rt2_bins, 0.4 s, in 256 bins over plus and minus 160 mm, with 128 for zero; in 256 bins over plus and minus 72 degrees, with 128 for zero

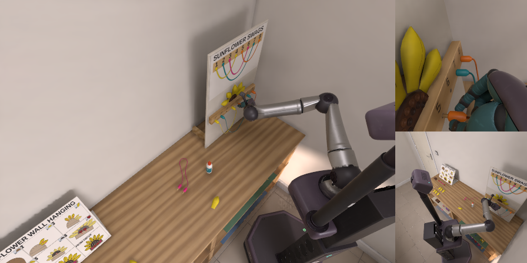R 677 237 1077, 64 33 -70, 46 -89 1, 3, tips 15 33 125, 16 60 126, 7 43 69, -9 41 61, -22 40 55. Base. Camera -260 686 2096, 61 -12 -79, -20 -98 -1

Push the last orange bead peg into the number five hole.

0 129 128 128 128 128 128 255 128 128 128 128 128 128 128 128 128 128 128 128 128 128 128 128 128 128
